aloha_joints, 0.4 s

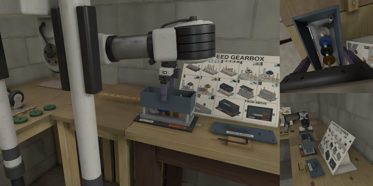R joints 92 96 -91 123 95 -86 121, 590 -201 115, 0 1 -100, 100 1 0, 97. Torso joints 642. Base. Camera -237 -459 399, 86 41 -31, 42 -91 -1
[1.597, 1.677, -1.583, 2.148, 1.660, -1.504, 2.112, 0.88, 0.642, 0.000, 0.000, 0.000]

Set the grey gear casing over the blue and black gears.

[1.592, 1.645, -1.657, 2.150, 1.592, -1.458, 2.116, 0.79, 0.642, 0.000, 0.000, 0.000]
